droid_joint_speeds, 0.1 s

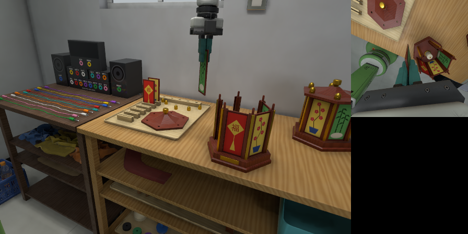R joints 105 91 -97 118 -94 88 -26, 567 -278 315, -6 -3 -100, 63 -78 -2, 7. Torso joints 536. Base. Camera -140 -536 415, 82 42 -39, 46 -89 3

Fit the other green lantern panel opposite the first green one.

[0.32, 0.09, 0.07, -0.34, 0.10, 0.02, -0.14, 1.00, 0.000, 0.000, 0.000, 0.00]
